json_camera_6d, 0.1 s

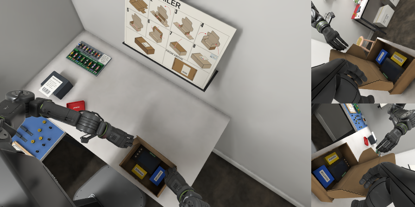R 79 305 823, 21 10 97, -81 -55 23, 33, tips 13 17 104, 17 62 105, 3 63 105, -11 63 102, -23 64 92. L -137 155 886, 21 9 97, -77 -60 22, 31, tips 13 -19 104, 17 -61 105, 3 -63 105, -10 -63 103, -23 -65 92. Base. Camera 1112, 0 -37 -93
{"right": {"position": [0.079, 0.305, 0.823], "rotation": [-0.553, 0.832, 0.039, -0.806, -0.546, 0.230], "gripper": 0.033, "thumb": [0.013, 0.017, 0.104], "index": [0.017, 0.062, 0.105], "middle": [0.003, 0.063, 0.105], "ring": [-0.011, 0.063, 0.102], "little": [-0.023, 0.064, 0.092]}, "left": {"position": [-0.137, 0.155, 0.886], "rotation": [-0.602, 0.796, 0.061, -0.769, -0.599, 0.223], "gripper": 0.031, "thumb": [0.013, -0.019, 0.104], "index": [0.017, -0.061, 0.105], "middle": [0.003, -0.063, 0.105], "ring": [-0.010, -0.063, 0.103], "little": [-0.023, -0.065, 0.092]}, "base": [0.000, 0.000, 0.000]}

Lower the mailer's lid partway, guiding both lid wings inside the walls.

{"right": {"position": [0.075, 0.316, 0.847], "rotation": [-0.563, 0.825, 0.052, -0.798, -0.559, 0.226], "gripper": 0.032, "thumb": [0.013, 0.017, 0.104], "index": [0.017, 0.061, 0.105], "middle": [0.003, 0.062, 0.105], "ring": [-0.011, 0.062, 0.102], "little": [-0.023, 0.064, 0.092]}, "left": {"position": [-0.124, 0.175, 0.905], "rotation": [-0.586, 0.808, 0.063, -0.781, -0.583, 0.225], "gripper": 0.032, "thumb": [0.013, -0.017, 0.105], "index": [0.018, -0.061, 0.105], "middle": [0.003, -0.062, 0.106], "ring": [-0.010, -0.063, 0.103], "little": [-0.023, -0.064, 0.092]}, "base": [0.000, 0.000, 0.000]}
